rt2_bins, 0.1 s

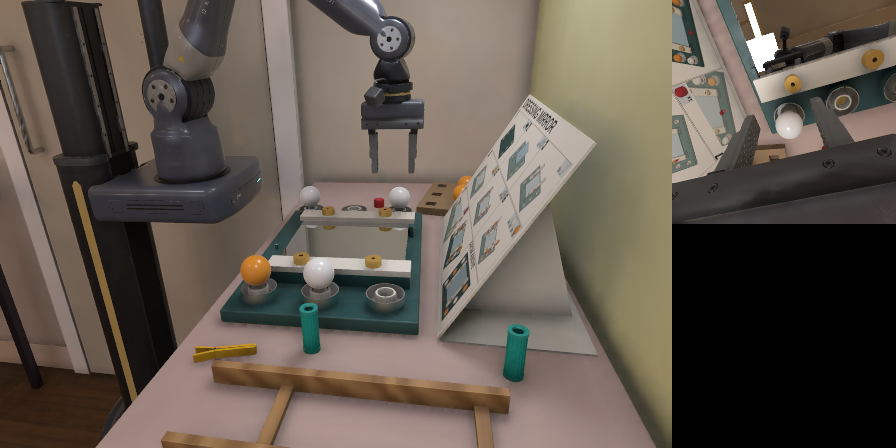R 502 -50 149, 0 -1 -100, -100 1 0, 57. Base. Camera 560 -893 375, -19 91 -37, 98 18 -5

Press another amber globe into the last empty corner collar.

0 139 147 128 128 128 128 122 128 128 128
